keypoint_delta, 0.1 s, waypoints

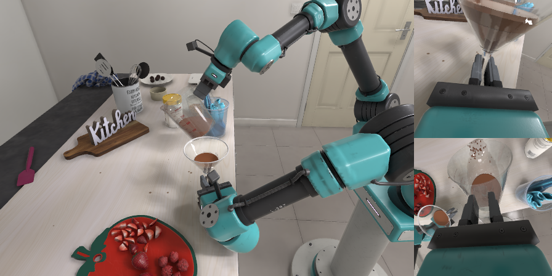R -23 307 738, -56 82 11, 19 -1 98, 22. L -11 508 548, -38 3 92, 92 0 38, 9. Camera 572, -1 54 84, 100 2 0

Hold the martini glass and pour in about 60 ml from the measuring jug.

R482505504498499517503499506 L500500500496501498504501501
